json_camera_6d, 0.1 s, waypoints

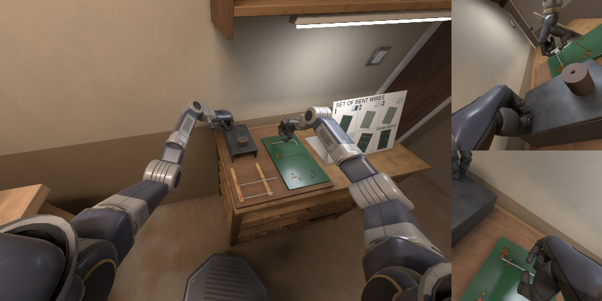R 290 -62 776, -7 70 71, -16 -71 69, 6, tips 17 32 106, 18 63 108, 7 43 74, -10 40 66, -21 39 60. L 17 -116 796, 26 51 82, -83 55 -8, 0, tips 15 -49 121, 22 -54 127, 4 -50 124, -12 -51 122, -27 -53 109. Base. Camera 623, 0 -66 -75
{"right": {"position": [0.290, -0.062, 0.776], "rotation": [-0.985, 0.068, -0.159, -0.160, -0.710, 0.686], "gripper": 0.006, "thumb": [0.017, 0.032, 0.106], "index": [0.018, 0.063, 0.108], "middle": [0.007, 0.043, 0.074], "ring": [-0.010, 0.040, 0.066], "little": [-0.021, 0.039, 0.060]}, "left": {"position": [0.017, -0.116, 0.796], "rotation": [0.490, 0.666, -0.563, -0.833, 0.547, -0.078], "gripper": 0.000, "thumb": [0.015, -0.049, 0.121], "index": [0.022, -0.054, 0.127], "middle": [0.004, -0.050, 0.124], "ring": [-0.012, -0.051, 0.122], "little": [-0.027, -0.053, 0.109]}, "base": [0.000, 0.000, 0.000]}

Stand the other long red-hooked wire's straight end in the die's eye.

{"right": {"position": [0.234, -0.004, 0.723], "rotation": [-0.986, 0.060, -0.158, -0.154, -0.705, 0.693], "gripper": 0.007, "thumb": [0.017, 0.032, 0.106], "index": [0.018, 0.063, 0.108], "middle": [0.007, 0.044, 0.073], "ring": [-0.010, 0.041, 0.066], "little": [-0.021, 0.039, 0.059]}, "left": {"position": [0.017, -0.098, 0.809], "rotation": [0.487, 0.661, -0.571, -0.840, 0.533, -0.099], "gripper": 0.000, "thumb": [0.016, -0.050, 0.120], "index": [0.021, -0.044, 0.123], "middle": [0.004, -0.049, 0.125], "ring": [-0.012, -0.051, 0.122], "little": [-0.027, -0.053, 0.109]}, "base": [0.000, 0.000, -0.001]}
